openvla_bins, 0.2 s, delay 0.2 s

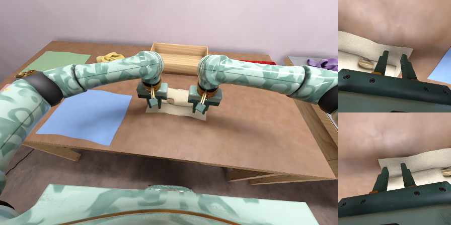R 128 -9 520, 1 54 84, -99 -13 10, 30. L -63 -32 547, -1 54 84, -100 -8 4, 30. Base. Camera 479, 0 -54 -84

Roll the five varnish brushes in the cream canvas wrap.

128 128 128 127 129 129 70 128 128 128 128 128 128 70 128 128 128
